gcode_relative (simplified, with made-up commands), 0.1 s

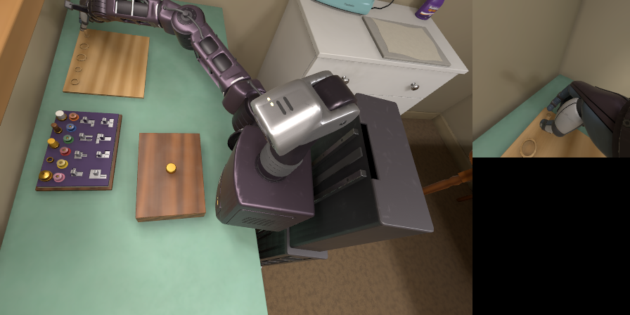R 653 -527 867, 46 8 -89, 39 -91 12, 10, tips 13 23 104, 13 55 106, 5 37 62, -8 34 55, -18 33 50. Base. Camera 195 201 1490, -16 -47 -87, -97 -9 23

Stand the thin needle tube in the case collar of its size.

G91 G1 X0.7 Y-2.5 Z-7.7 A0.1 B0.0 C-0.3 S10.6
